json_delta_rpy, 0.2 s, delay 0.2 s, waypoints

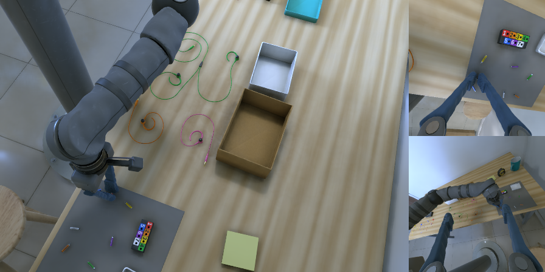R 420 -86 389, 46 66 -59, 65 -71 -28, 124. L 606 9 27, 13 0 -99, 75 -65 10, 4. Camera 899 68 829, -37 24 -90, 44 89 6

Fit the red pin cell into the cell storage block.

{"right": {"position": {"x": 0.2, "y": -0.1, "z": -0.1}}, "left": {"position": {"x": 0.1, "y": 0.2, "z": -1.4}, "rotation": {"roll": 0.0, "pitch": 0.3, "yaw": 0.0}, "grip": 0.10}}
